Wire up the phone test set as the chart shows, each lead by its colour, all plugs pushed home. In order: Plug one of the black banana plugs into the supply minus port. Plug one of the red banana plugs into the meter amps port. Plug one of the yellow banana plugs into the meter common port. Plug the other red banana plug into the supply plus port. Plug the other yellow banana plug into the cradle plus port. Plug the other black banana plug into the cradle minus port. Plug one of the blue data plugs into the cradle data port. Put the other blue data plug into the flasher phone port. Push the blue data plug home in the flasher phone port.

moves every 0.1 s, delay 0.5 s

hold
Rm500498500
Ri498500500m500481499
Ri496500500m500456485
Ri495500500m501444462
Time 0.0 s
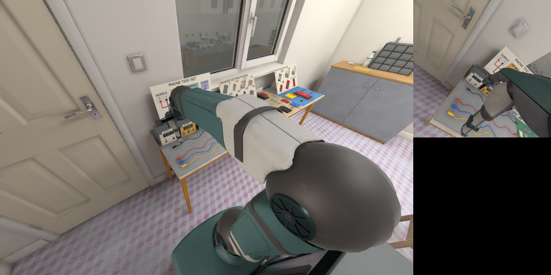C544 R469602360499600499451500587096t515488623i521606624m504606625e531536261 E470543

Ri496500500m502457456
Rm502480467
hold
Rm501498493
Rm500500495
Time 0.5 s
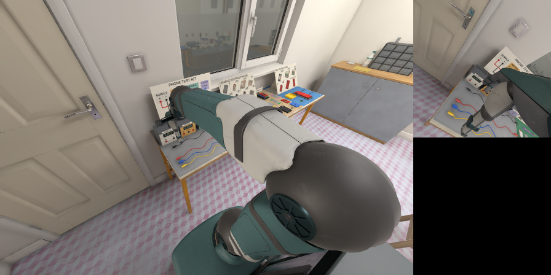C544 R469602360499600499451500587087t515488623i519605624m504575619e531536261 E470543

B498500497
B495500488
B489500476
R501500500 B484501465
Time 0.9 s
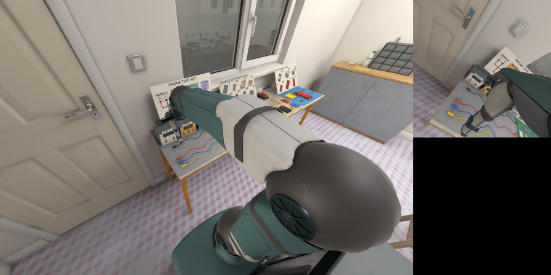C544 R469601360499600500451500587071t515488623i516605624m506544579e531536261 E470543

B479501454
B474501446
B470502438
R501499500 B468502430
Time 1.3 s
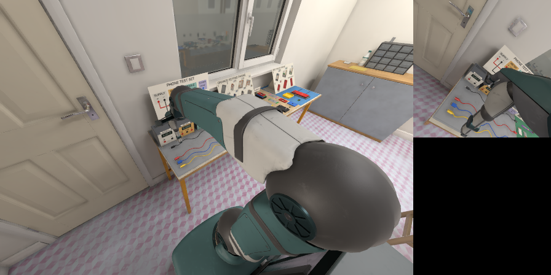C544 R469602360499600499451500587072t515488623i516605624m506544574e531536262 E470543

B466502427
B464503425
B464503423
B464503424
